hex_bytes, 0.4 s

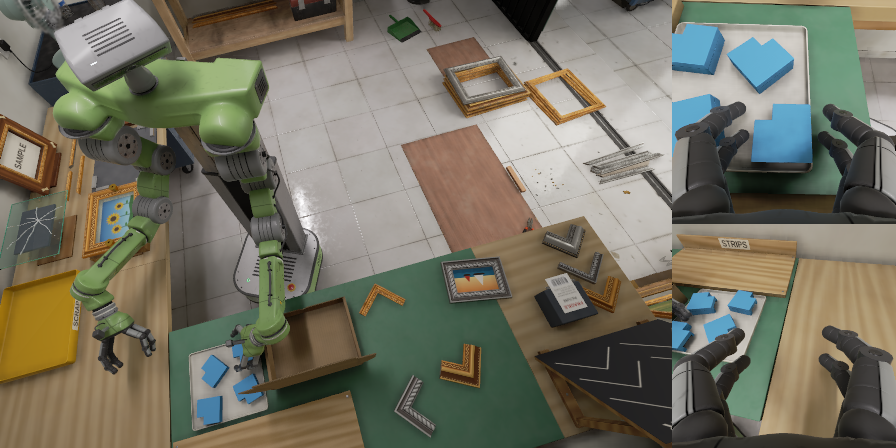R -693 1016 81, 36 57 -74, -90 0 -44, 86, tips 18 -51 146, 18 51 147, -18 51 147, -18 -51 147. L -402 1121 113, -61 77 -16, -26 0 97, 86, tips 18 51 146, 18 -51 147, -18 -51 147, -18 51 147. Base. Camera 1162, -7 89 45, 100 8 0

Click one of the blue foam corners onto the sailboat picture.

8008008008008008004FC8008008008008008008008008008008008008098037FE8008008007018007A880080088480080088480080077C800800800800
